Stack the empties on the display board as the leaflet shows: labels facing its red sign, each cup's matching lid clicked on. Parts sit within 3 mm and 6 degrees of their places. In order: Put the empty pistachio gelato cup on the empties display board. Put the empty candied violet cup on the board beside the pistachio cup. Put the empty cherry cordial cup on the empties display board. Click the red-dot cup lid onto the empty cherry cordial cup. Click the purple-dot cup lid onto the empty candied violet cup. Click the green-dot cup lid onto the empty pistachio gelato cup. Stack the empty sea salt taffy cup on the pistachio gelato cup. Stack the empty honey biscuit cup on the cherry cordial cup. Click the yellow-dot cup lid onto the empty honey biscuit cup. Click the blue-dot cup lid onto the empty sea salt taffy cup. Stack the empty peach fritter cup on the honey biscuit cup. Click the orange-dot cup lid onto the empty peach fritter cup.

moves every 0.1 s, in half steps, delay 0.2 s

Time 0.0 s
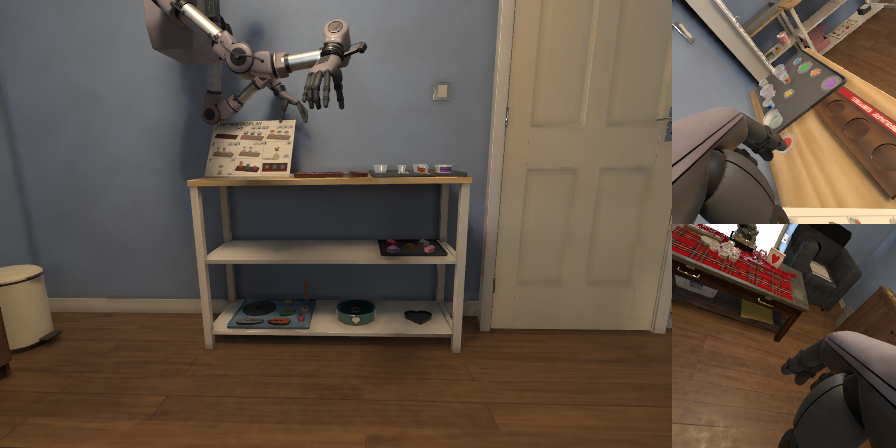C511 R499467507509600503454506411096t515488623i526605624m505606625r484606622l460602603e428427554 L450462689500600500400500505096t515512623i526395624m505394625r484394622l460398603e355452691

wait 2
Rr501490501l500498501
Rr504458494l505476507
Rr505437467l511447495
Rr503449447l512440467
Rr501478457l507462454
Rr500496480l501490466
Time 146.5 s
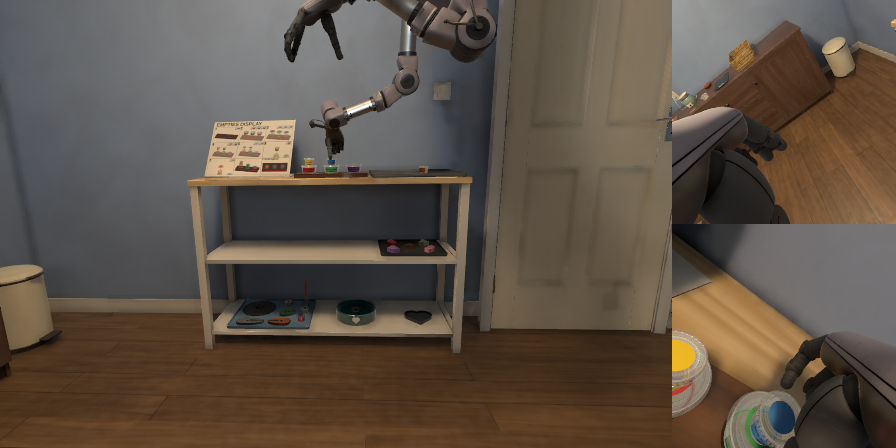C511 R495507655501600500512500599036t516511612i524580614m505545564r488543556l472540552e568435613 L489442481500600500600500498096t515512623i526395624m505394625r484394622l460398603e583433483

Rm500499505r500499504l500499503
R500494500m500499504r500500503
R500484500r500500502
R500480500l500500501
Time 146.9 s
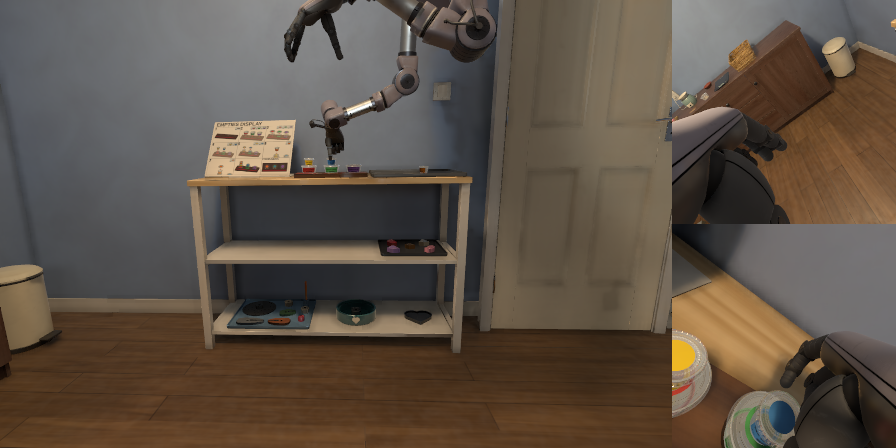C511 R495507655501600500512500599038t516511615i524583616m505544573r489540565l473538558e568435613 L489442481500600500600500498096t515512623i526395624m505394625r484394622l460398603e583433483

R500484500
R500484500
R500480500
R499482501
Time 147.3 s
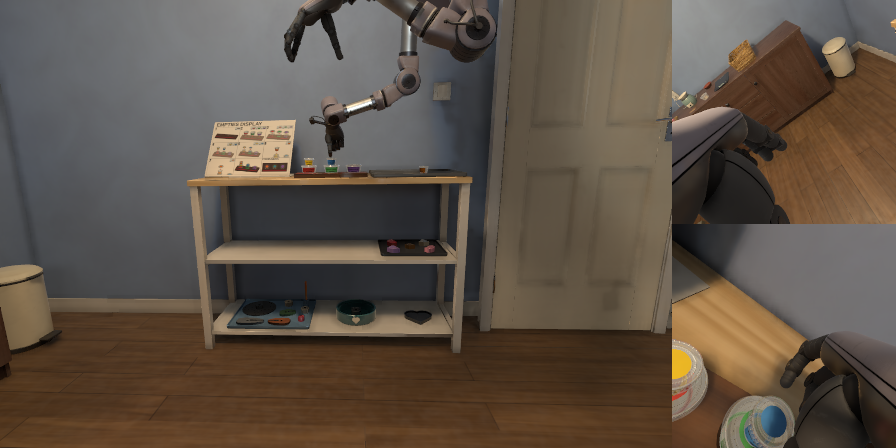C511 R495503655501600500512500599038t516511615i524583616m505544574r489540566l473537559e569435613 L489442481500600500600500498096t515512623i526395624m505394625r484394622l460398603e583433483

R499490501
hold
hold
hold
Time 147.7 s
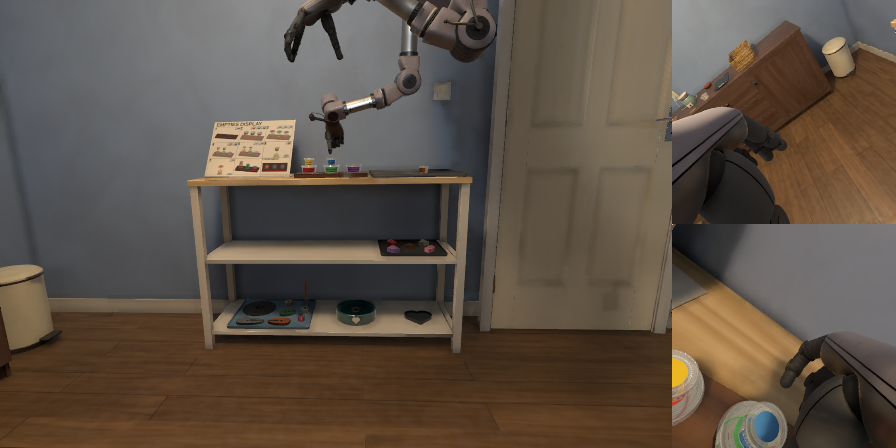C511 R495500655501600500512500599038t516511615i524583616m505544574r489540566l473537560e570435613 L489442481500600500600500498096t515512623i526395624m505394625r484394622l460398603e583433483

R500500500t499498502i500503503m500500504
Rt499492507i501510508m500504522
Rt499484508i501518508m500527543
Rt500481505i502518504m500552544
Ri501510500m500555526
Ri500504499m500537507
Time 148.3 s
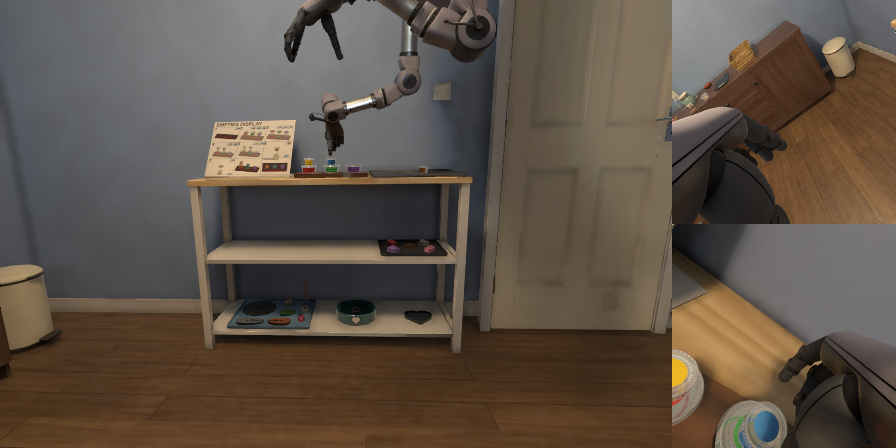C511 R495500655501600500512500599065t514498623i525599625m505557610r489540566l473537560e570435613 L489442481500600500600500498096t515512623i526395624m505394625r484394622l460398603e583433483

Rt500497500i500501500m500516500
hold
R503500500t500506501i499494501m500498500
R527502503498492493500t500511502i499491501m500493500
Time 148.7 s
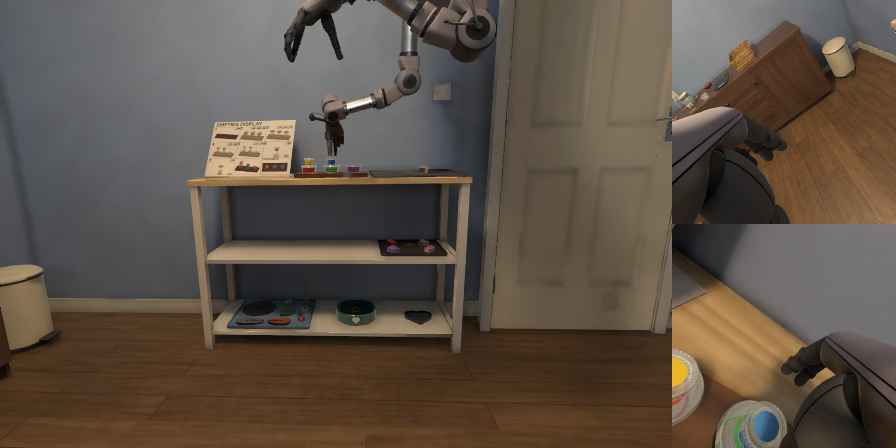C511 R495500655501600500512500599096t515488623i526606624m505605625r489540566l473537560e570435613 L489442481500600500600500498096t515512623i526395624m505394625r484394622l460398603e583433483

R557504505498484485500t500513502i499489501m500490500
R586504509500478479500t500511501i499490500m500490500
R597506508501474474500i499490500m500490500
R602506508503472473500i499490500m500489500
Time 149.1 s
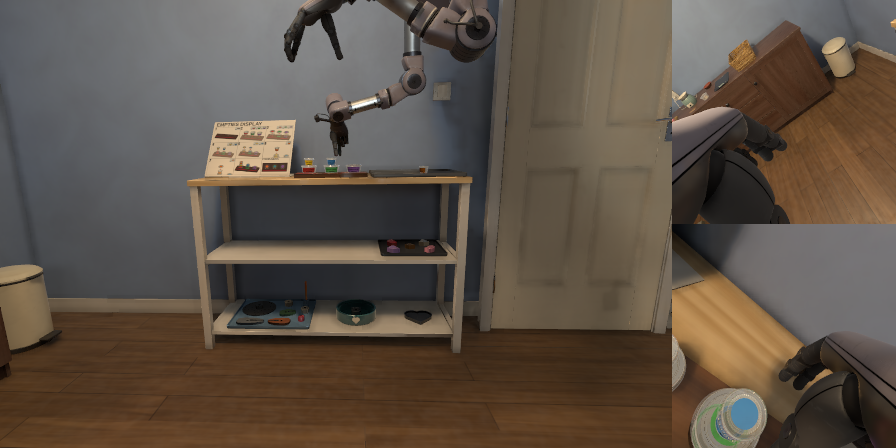C511 R504501656509600499505501600083t515499625i525595626m505597625r489540566l473537560e575435614 L489442481500600500600500498096t515512623i526395624m505394625r484394622l460398603e583433482

R600506508501474474500t500501498i499490500m500489500
R604506509503474473500t500505499i500495500m500495500
R604508509505474473500t500508500i500496500m500495500
R601508507507474474500t500501500m500498500
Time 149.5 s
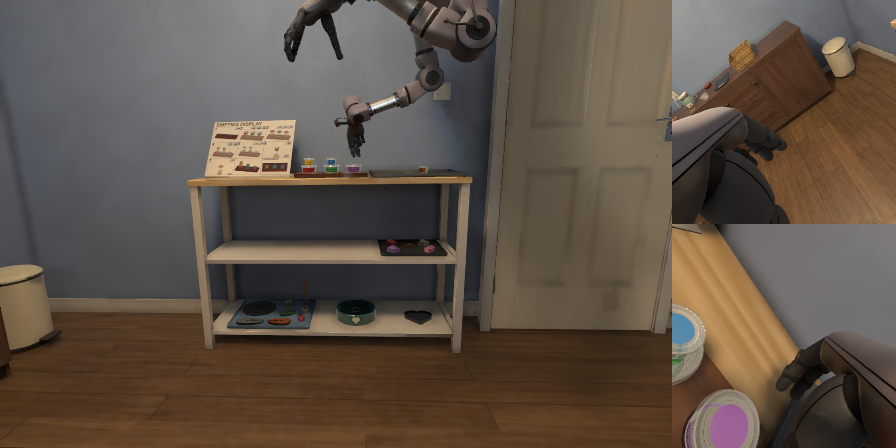C511 R527502658528596504484500599063t515505625i524582626m505584625r489540566l473537560e592431616 L489442481500600500600500498096t515512623i526395624m505394625r484394622l460398603e583432482

R602508505507472474500t500509500i499493499m500493499r500500499l500500499
R607508506508472475500t500501500i500499500m500498500r500499500l500501500
R605508505510474477500t500504500r500500501l500500501
R602508505513474477500r500500501l500500501
